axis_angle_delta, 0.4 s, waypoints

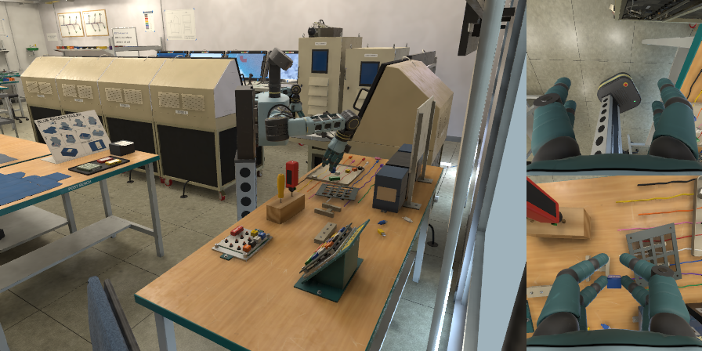R 276 -404 195, -29 19 -94, 58 82 -2, 14, tips 19 -15 131, 19 15 131, -19 16 131, -19 -17 132. L 201 470 197, 0 0 -100, 86 -50 0, 112, tips 19 66 131, 19 -66 131, -19 -66 131, -19 66 131. Base. Camera -9 -1898 703, 0 94 -35, 100 0 -1

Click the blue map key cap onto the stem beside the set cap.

right position: 8.0 8.0 6.0; rotation: 0.93 0.36 0.03 2.0; gripper: 1.3; thumb: 0.0 0.0 0.0; index: 0.0 0.0 0.0; middle: 0.0 -1.6 -0.6; ring: 0.0 1.6 -0.7
left rotation: -0.93 0.36 0.09 0.1
base: 0.0 0.0 0.0
